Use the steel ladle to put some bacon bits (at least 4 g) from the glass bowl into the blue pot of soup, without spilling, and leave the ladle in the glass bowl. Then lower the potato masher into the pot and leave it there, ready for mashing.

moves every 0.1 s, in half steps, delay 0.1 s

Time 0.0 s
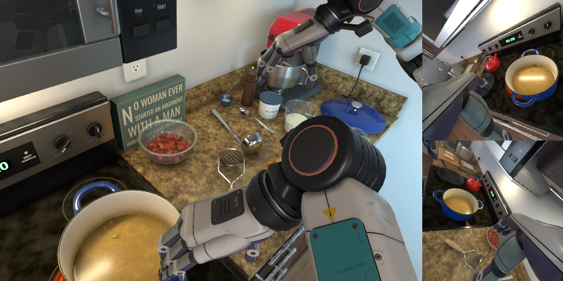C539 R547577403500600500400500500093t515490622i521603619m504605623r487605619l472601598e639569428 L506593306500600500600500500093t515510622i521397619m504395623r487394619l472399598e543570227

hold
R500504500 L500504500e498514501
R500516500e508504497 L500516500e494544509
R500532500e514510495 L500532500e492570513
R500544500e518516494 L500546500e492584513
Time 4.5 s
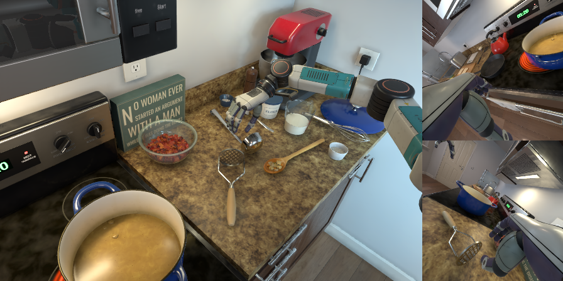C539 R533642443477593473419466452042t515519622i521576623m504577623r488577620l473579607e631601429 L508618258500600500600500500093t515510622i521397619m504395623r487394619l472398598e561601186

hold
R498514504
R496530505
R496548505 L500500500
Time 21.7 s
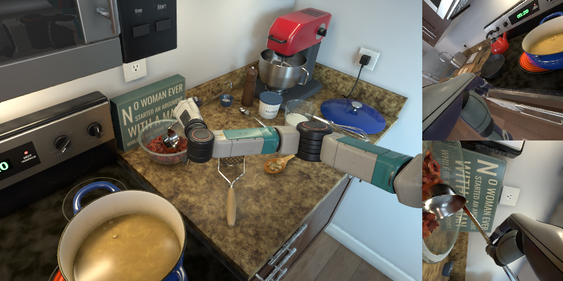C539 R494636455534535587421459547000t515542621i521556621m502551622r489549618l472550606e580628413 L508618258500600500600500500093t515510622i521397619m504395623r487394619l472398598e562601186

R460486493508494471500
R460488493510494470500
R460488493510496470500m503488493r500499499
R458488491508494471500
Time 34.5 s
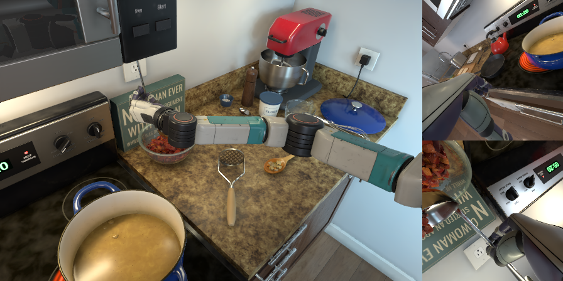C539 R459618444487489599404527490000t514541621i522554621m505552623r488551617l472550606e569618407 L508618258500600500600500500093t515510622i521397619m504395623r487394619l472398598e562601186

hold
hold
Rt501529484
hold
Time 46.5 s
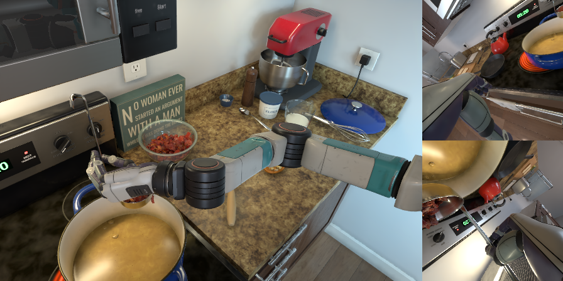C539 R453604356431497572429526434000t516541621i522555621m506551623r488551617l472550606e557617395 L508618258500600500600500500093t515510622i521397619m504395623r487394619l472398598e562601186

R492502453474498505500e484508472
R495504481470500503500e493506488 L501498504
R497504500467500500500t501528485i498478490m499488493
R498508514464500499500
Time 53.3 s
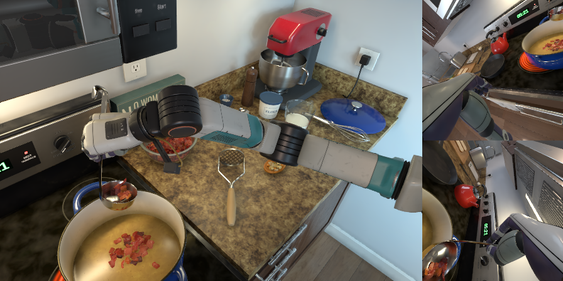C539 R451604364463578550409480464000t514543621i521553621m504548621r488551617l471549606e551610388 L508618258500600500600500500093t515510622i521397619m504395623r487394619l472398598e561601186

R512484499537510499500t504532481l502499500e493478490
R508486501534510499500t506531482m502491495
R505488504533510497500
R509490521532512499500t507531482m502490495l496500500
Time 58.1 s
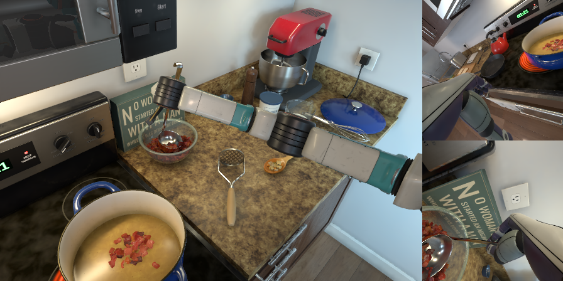C539 R477632456530582548438479576000t515544621i521553621m504545621r488551617l473548606e557610397 L508618258500600500600500500093t515510622i521397619m504395623r487394619l472398598e561602186

R537514522479512526500
R539518525480508530500
R540522523481504532500e573526560
R540526523483502530500e578524556
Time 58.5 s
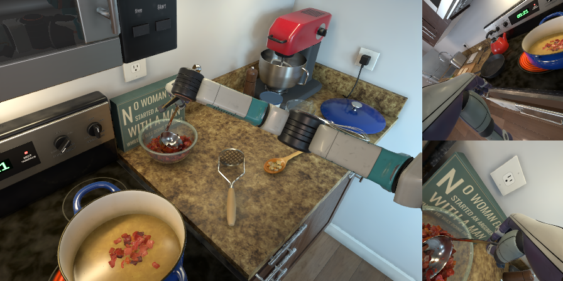C539 R484635461515593533449479583000t515544621i521553621m504545621r488551617l473548606e567614406 L508618258500600500600500500093t515510622i521397619m504395623r487394619l472398598e561602186

R539528521484500532500e580522552
R535532519486498531500t504530482i498479490l496500500
R532532516487498530500
R528532514492498529500
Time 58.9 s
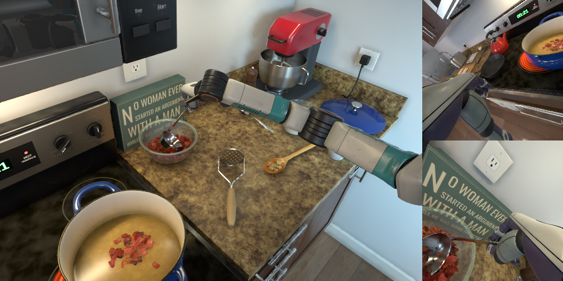C539 R492642465490597521454477586000t515544621i522553621m504545621r488551617l470549606e589620420 L508618258500600500600500500093t515510622i521397619m504395623r487394619l472398598e561602186

R524530512492498526500t504531482l499499500
R520528510494498522500
R516524508497498520500i497480491m502490495l501498499
R512522506498498517500
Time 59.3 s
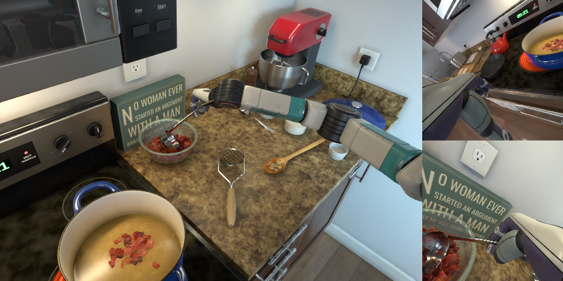C539 R496647467474595517457473586000t515544621i522553621m504545621r488551617l470550606e599619424 L508618258500600500600500500093t515510622i521397619m504395623r487394619l472398598e561601186

R509518506498498514500
R507514502500498510500t503532481i497479490m502489493l502500500
R506510501500500507500
R502504499500500503500t504532481i498480490l498500500
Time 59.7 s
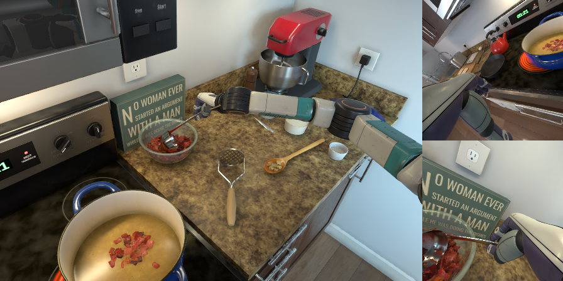C539 R497651468464592515459470586000t515544622i522551620m504545621r488551617l472549606e607617427 L508618258500600500600500500093t515510622i521397619m504395623r487394619l472398598e561601186

Ri497482491
hold
Rt506535476i498481491m501491495l502499500
R501498502i497481490l502499500
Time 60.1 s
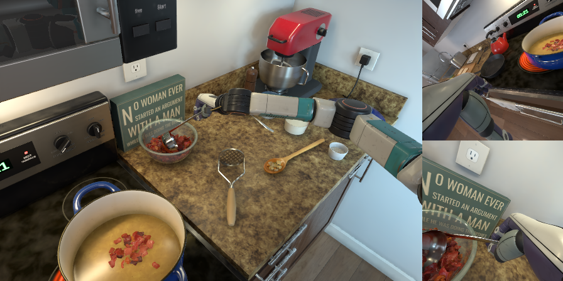C539 R497651468464592515459470586000t515548620i522550620m504544621r488551617l471549606e607617427 L508618258500600500600500500093t515510622i521397619m504395623r487394619l472398598e561601186

hold
Rt507532478m501491495
hold
hold
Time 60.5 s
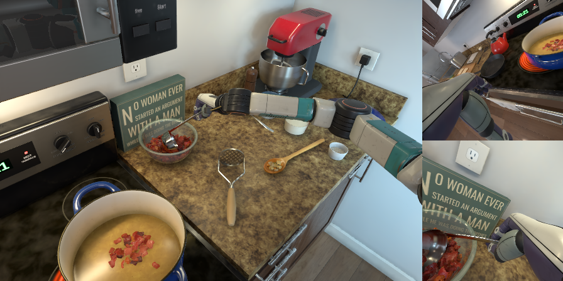C539 R497651468464592515459470586000t514548620i522551620m504545622r488551617l472548606e607617427 L508618258500600500600500500093t515510622i521397619m504395623r487394619l472398598e561601186

Rt507533477
hold
hold
hold
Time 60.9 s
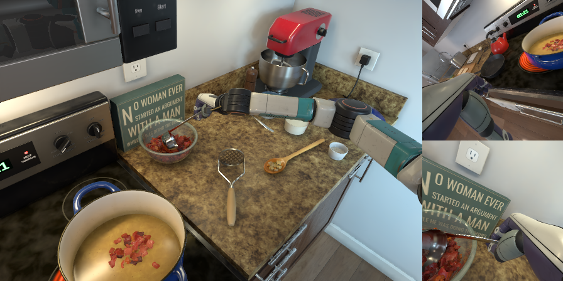C539 R497651468464592515459470586000t514548620i522551620m504545622r488551617l472548606e607617427 L508618258500600500600500500093t515510622i521397619m504395623r487394619l472398598e561601186

hold
hold
hold
hold
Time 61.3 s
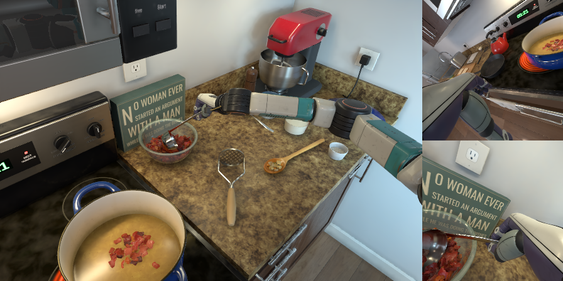C539 R497651468464592515459470586000t514548620i522551620m504545622r488551617l472548606e607617427 L508618258500600500600500500093t515510622i521397619m504395623r487394619l472398598e561601186

hold
hold
hold
hold
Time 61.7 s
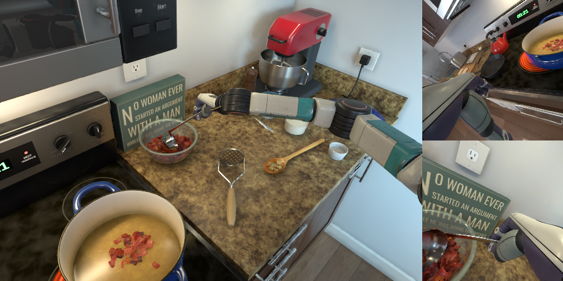C539 R497651468464592515459470586000t514548620i522551620m504545622r488551617l472548606e607617427 L508618258500600500600500500093t515510622i521397619m504395623r487394619l472398598e561601186

hold
hold
hold
hold
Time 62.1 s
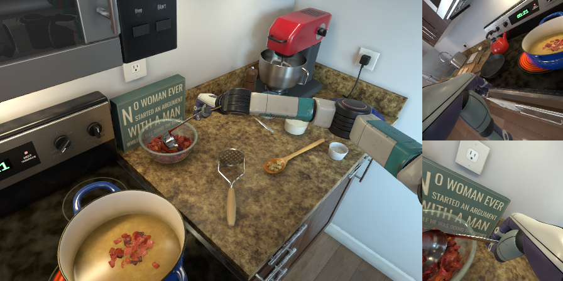C539 R497651468464592515459470586000t514548620i522551620m504545622r488551617l472548606e607617427 L508618258500600500600500500093t515510622i521397619m504395623r487394619l472398598e561601186

hold
hold
hold
hold
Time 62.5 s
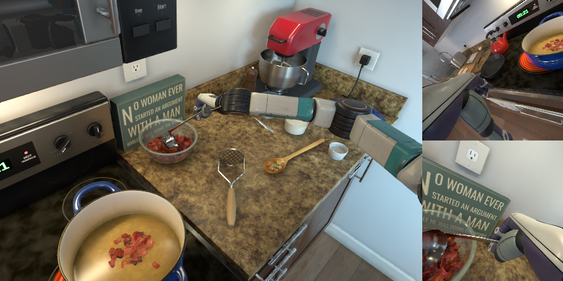C539 R497651468464592515459470586000t514548620i522551620m504545622r488551617l472548606e607617427 L508618258500600500600500500093t515510622i521397619m504395623r487394619l472398598e561601186

hold
hold
hold
hold
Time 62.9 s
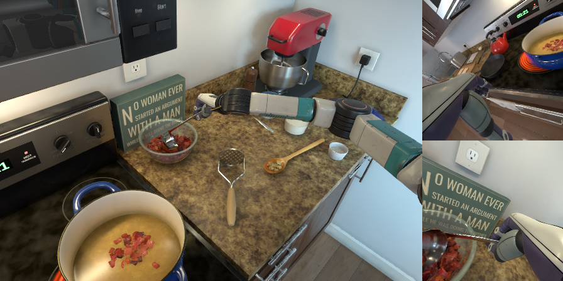C539 R497651468464592515459470586000t514548620i522551620m504545622r488551617l472548606e607617427 L508618258500600500600500500093t515510622i521397619m504395623r487394619l472398598e561601186

hold
hold
hold
hold
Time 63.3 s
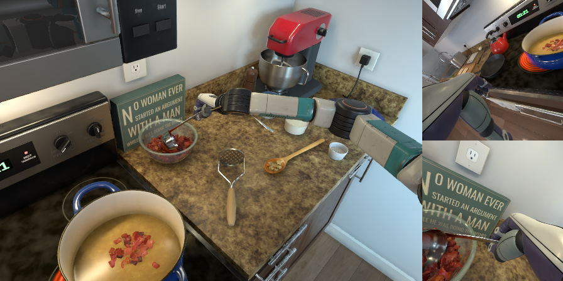C539 R497651468464592515459470586000t514548620i522551620m504545622r488551617l472548606e607617427 L508618258500600500600500500093t515510622i521397619m504395623r487394619l472398598e561601186

hold
hold
hold
Rt504523487i498486494m501494497
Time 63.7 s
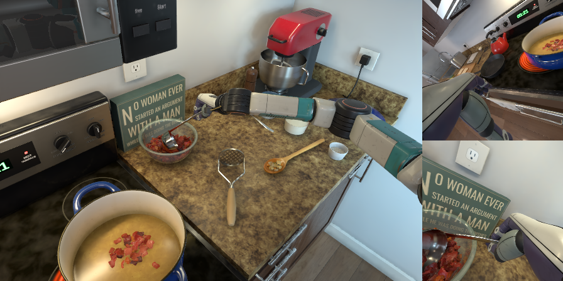C539 R497651468464592515459470586000t514548620i522551620m504545622r488551617l472548606e607617427 L508618258500600500600500500093t515510622i521397619m504395623r487394619l472398598e561601186

Rt501506498i499497499m500499500
Rt501500500i501500500m500501500
Rt500500499i502500500r500501500l500501500
Rt500500499m500502500r500502500l500502500
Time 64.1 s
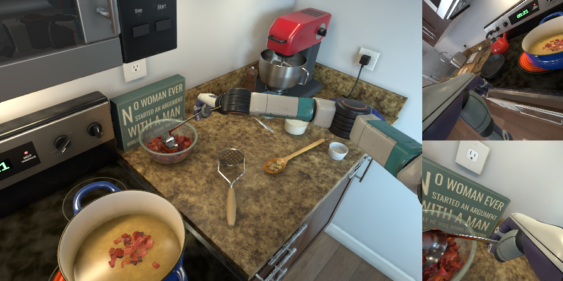C539 R497651468464592515459470586000t515546621i523553621m504545622r488551617l473548606e607617427 L508618258500600500600500500093t515510622i521397619m504395623r487394619l472398598e561601186

Rt499499499i499500500m500502500l500502501
Rt499496500i500503501m500507501r500505501l499505501
Rt500491500i500506501m499509501r500509501l499509502
Rt500487501i500508501m499513502r500509501l499511501
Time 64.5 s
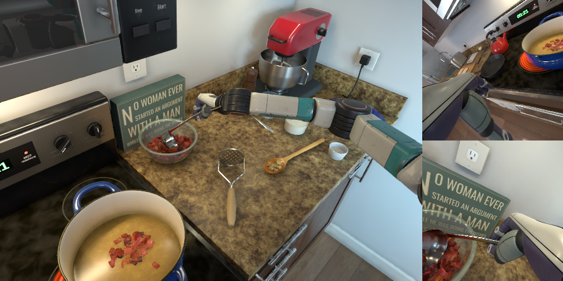C539 R497651468464592515459470586000t515546620i522556621m504547621r488554618l472552607e607617427 L508618258500600500600500500093t515510622i521397619m504395623r487394619l472398598e561601186

Rt499484501i500509501m499514502r500512501l500510501
Rt500486501i499509501m500515501r500510501l501509500
Rt500487501i499510500m501513500r500511501l501513500
Rt500488501i499511500m501513500r500512500l501511499
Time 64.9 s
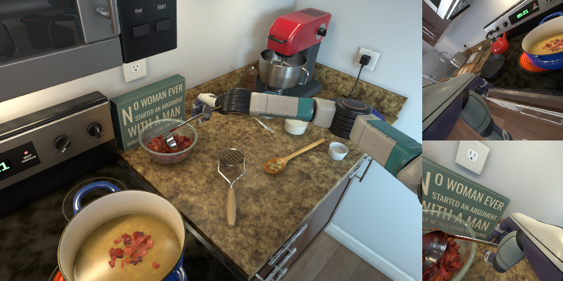C539 R497651468464592515459470586026t515527622i522568623m504567623r488569619l472567608e607617427 L508618258500600500600500500093t515510622i521397619m504395623r487394619l472398598e561601186

Rt500488500i499511500m500512500r500513500l500513499
Rt500488500i500511500m500512500r500514500l500512498
Rt500492500i500508500r500510500
Rt500497500r500505500
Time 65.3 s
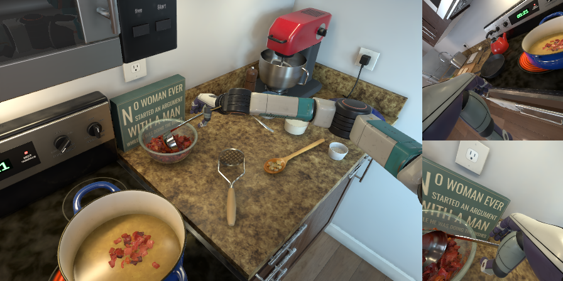C539 R497651468464592515459470586053t515513622i521581623m504581623r488585620l472582606e607617427 L508618258500600500600500500093t515510622i521397619m504395623r487394619l472398598e561601186

Rr500501500
Rr500499500l500501500
Rr500498500
Rr500497500
